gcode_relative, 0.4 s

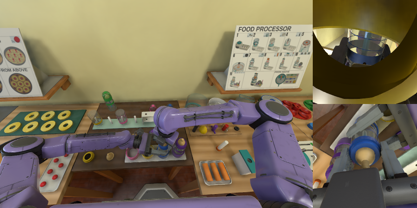R 329 -48 144, 0 0 -100, 60 80 0, 54. L 328 -50 97, -16 -98 -14, 99 -17 0, 57. Base. Camera 129 -3 642, 68 -2 -74, -4 -100 0

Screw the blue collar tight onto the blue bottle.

T1 G91 G1 X-0.3 Y-0.1 Z-0.4 A0.7 B-0.1 C-48.5 S44.4
T2 G91 G1 X0.0 Y0.0 Z0.0 A0.0 B0.0 C0.0 S51.4
